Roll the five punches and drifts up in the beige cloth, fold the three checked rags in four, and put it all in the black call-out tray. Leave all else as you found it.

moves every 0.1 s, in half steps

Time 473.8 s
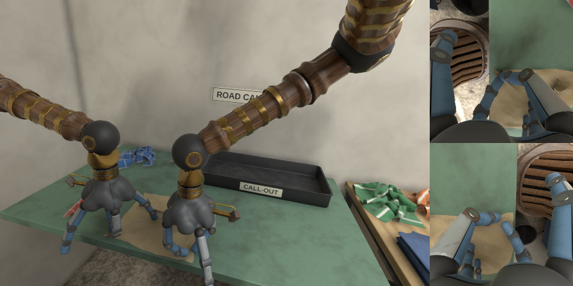C522 R489621352501600500411501454005t500487675i616500677m500511674r383500676e573492366 L434621365500600500442500581000t500509677i616500677m500494675r384500677e338514380

Rm500494497
Rt500502499i499500500
Rt500502499m500497499
hold
R500498498500500500500
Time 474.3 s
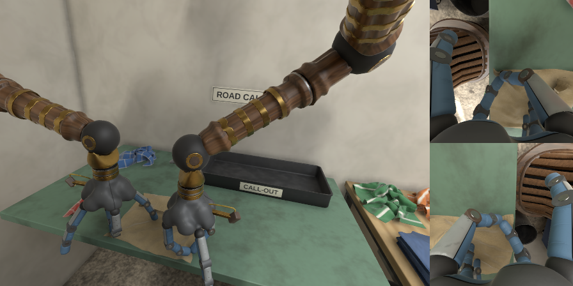C522 R489621352500600501411500454000t500490674i615500677m500507672r383500676e573492366 L434621365500600500442500581000t500509677i616500677m500494675r384500677e338514380

R500492498500506500500
R500486496498514500500t500501500
R498484494498520500500t500498501i508500496m500502501r493500497
R496488496498526500500t500493503i517500491m500510505r480500489
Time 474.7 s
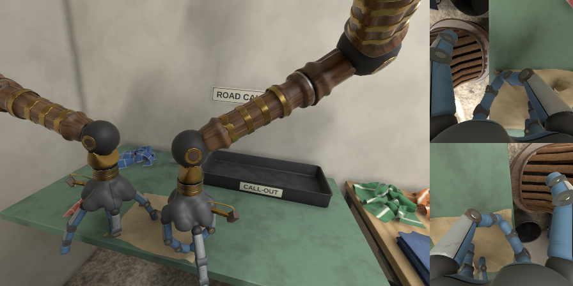C522 R488619352500600500406500465000t500489675i619500675m500508672r381500675e575493365 L434621365500600500442500581000t500509677i616500677m500494675r384500677e338514380

R496494496498530500500t500489504i523500487m500515506r481500489
R496498496500532500500i518500489m500513506r481500487
R494498498500532500500t500494502i514500490r485500489
R494500496500530500500i509500492
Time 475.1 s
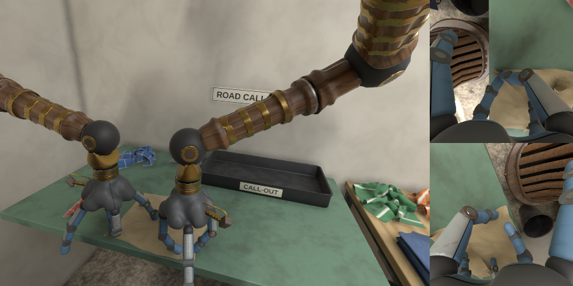C522 R487618352500600499401500489023t500478678i641500662m500521679r358500660e578498360 L434621365500600500442500581000t500509677i616500677m500494675r384500677e338514380

R494500496502530500500
R492500496502530500500m500501500
R492498496500530500500e503522486
R492500496500528500500
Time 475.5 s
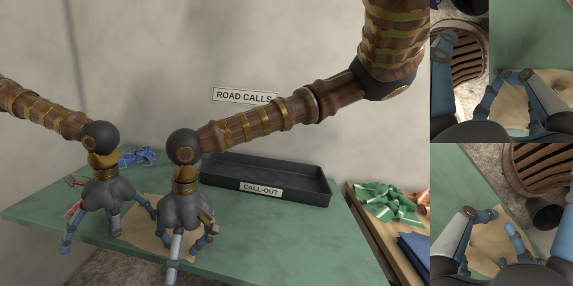C522 R485618351500600499401500512025t500478679i645500658m500522679r354500658e579504356 L434621365500600500442500581000t500509677i616500677m500494675r384500677e338514380

R492500496500522500500i501500500
R494500496500516500500
hold
hold
